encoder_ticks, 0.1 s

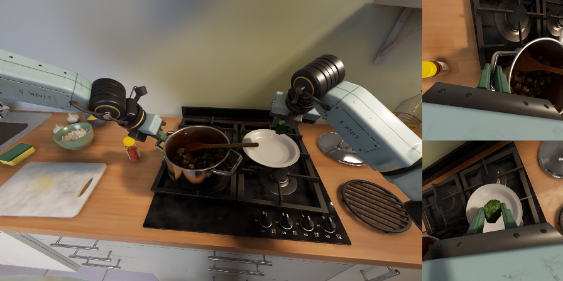R joints 67 11 -54 83 -140 95 50, 589 -39 1011, 48 9 -87, 7 -100 -7, 35. L joints -43 120 23 121 -106 33 59, 458 313 965, 49 -18 -86, -10 -98 14, 12. Torso joints 284. Camera 101 27 1325, 72 24 -65, 32 -95 0
2814,2174,1436,2996,455,3125,2614,35,1564,3408,2312,3426,843,2428,2715,12,284

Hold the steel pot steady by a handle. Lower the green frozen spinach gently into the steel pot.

2881,2161,1413,3017,520,3172,2665,32,1564,3408,2312,3426,843,2429,2717,9,284
